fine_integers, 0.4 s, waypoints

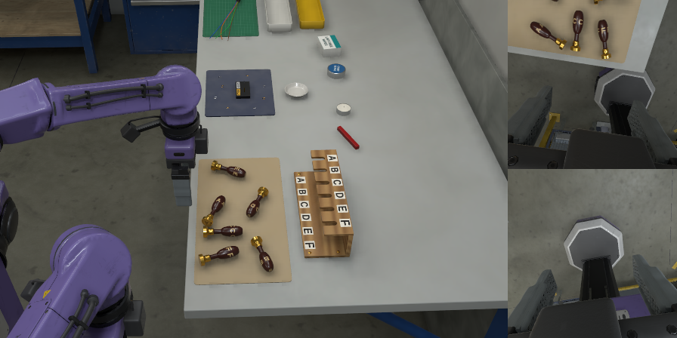R 357 -41 1110, 0 0 -100, 0 -100 0, 94. L 417 353 1067, 0 0 -100, 0 -100 0, 94. Base. Camera 536 -476 1867, 1 73 -68, 100 -1 0
35657,-4113,110963,-31412,28,-20,9400,41690,35257,106659,31414,-2,6,9400,0,0,0

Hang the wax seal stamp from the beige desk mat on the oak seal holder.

35693,-4135,110945,-31411,28,-16,9400,46858,37255,102727,31375,133,-1623,7800,-5,0,-2
